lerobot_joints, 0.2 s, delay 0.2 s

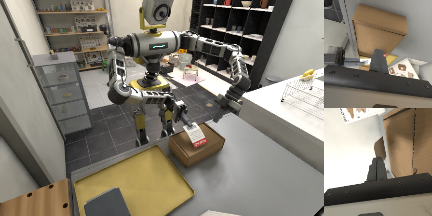R joints 67 18 -114 106 -19 -93 22, 490 -23 936, 98 3 -20, -20 -1 -98, 0. L joints 82 38 -95 77 114 -58 -57, 530 105 950, 3 -55 -83, 100 5 0, 0. Torso joints 459. Base. Camera 949 -432 1451, -72 40 -57, 47 88 2
{"right_j1.pos": 66.6, "right_j2.pos": 17.6, "right_j3.pos": -114.0, "right_j4.pos": 105.9, "right_j5.pos": -19.0, "right_j6.pos": -92.5, "right_j7.pos": 22.1, "right_grip.pos": 0, "left_j1.pos": 82.5, "left_j2.pos": 37.7, "left_j3.pos": -95.0, "left_j4.pos": 77.5, "left_j5.pos": 114.5, "left_j6.pos": -58.1, "left_j7.pos": -57.4, "left_grip.pos": 0, "t1.pos": 459.5, "forward.pos": 0.0, "left.pos": 0.0, "turn_left.pos": 0.0}

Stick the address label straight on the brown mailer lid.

{"right_j1.pos": 64.8, "right_j2.pos": 17.7, "right_j3.pos": -115.2, "right_j4.pos": 104.1, "right_j5.pos": -21.1, "right_j6.pos": -91.4, "right_j7.pos": 23.6, "right_grip.pos": 0, "left_j1.pos": 81.2, "left_j2.pos": 29.0, "left_j3.pos": -94.2, "left_j4.pos": 69.7, "left_j5.pos": 113.5, "left_j6.pos": -57.8, "left_j7.pos": -56.4, "left_grip.pos": 0, "t1.pos": 459.5, "forward.pos": 0.0, "left.pos": 0.0, "turn_left.pos": 0.0}
